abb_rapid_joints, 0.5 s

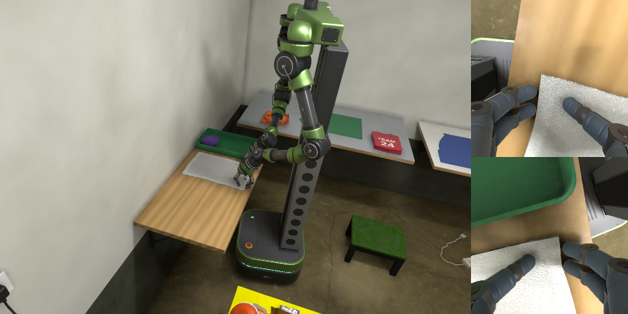R joints -79 -18 88 -43 -82 -69, 200 -26 817, 5 -1 -100, -93 35 -5, 31, tips 0 -25 145, 12 23 146, -12 23 146. L joints -35 -37 98 -46 -32 -112, 234 169 818, 5 0 -100, 100 -1 5, 29, tips 0 24 145, 12 -23 146, -12 -22 147. Torso joints 815. Base. Camera 178 1522 1959, 7 -82 -57, -99 -13 7
T_ROB_R: MoveAbsJ [-79.4,-18.2,88.2,-42.9,-81.9,-68.7], vmax, fine, tool0;
T_ROB_R: g_MoveTo 30.8;
T_ROB_R: Set_thumb [0.0,-24.8,145.3];
T_ROB_R: Set_index [11.5,23.4,146.1];
T_ROB_R: Set_middle [-11.5,22.7,146.2];
T_ROB_L: MoveAbsJ [-35.1,-36.8,98.1,-46.1,-32.2,-112.1], vmax, fine, tool0;
T_ROB_L: g_MoveTo 29.4;
T_ROB_L: Set_thumb [0.0,23.7,145.1];
T_ROB_L: Set_index [11.5,-23.0,146.3];
T_ROB_L: Set_middle [-11.5,-22.4,146.6];
Set_torso [815.2];
Set_base [0.0,0.0,0.0];

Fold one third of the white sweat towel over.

T_ROB_R: MoveAbsJ [-79.5,-18.2,88.0,-42.9,-81.9,-68.6], vmax, fine, tool0;
T_ROB_R: g_MoveTo 16.1;
T_ROB_R: Set_thumb [0.0,-16.4,145.3];
T_ROB_R: Set_index [11.5,16.8,146.1];
T_ROB_R: Set_middle [-11.5,15.6,146.2];
T_ROB_L: MoveAbsJ [-35.1,-36.7,98.0,-46.2,-32.2,-112.0], vmax, fine, tool0;
T_ROB_L: g_MoveTo 15.1;
T_ROB_L: Set_thumb [0.0,16.8,145.1];
T_ROB_L: Set_index [11.5,-15.8,146.3];
T_ROB_L: Set_middle [-11.5,-13.4,146.6];
Set_base [0.0,-0.1,0.0];
